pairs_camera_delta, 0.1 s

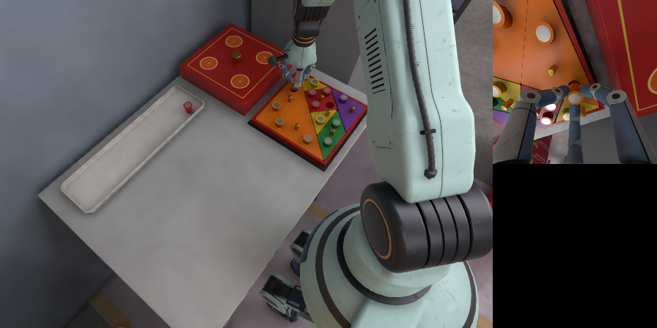R 150 -255 898, 1 47 88, 5 -88 47, 19, tips 0 -18 145, 15 8 145, -15 9 145. Base. Camera 1514, -1 -47 -88

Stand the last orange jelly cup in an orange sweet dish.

position x=-1 y=+3 z=+7 grip=-15 thumb thumb_x=+0 thumb_y=+6 thumb_z=-3 index index_x=-9 index_y=-5 index_z=-5 middle middle_x=+9 middle_y=-5 middle_z=-5 | base forward=+0 left=+0 turn_left=+0.0
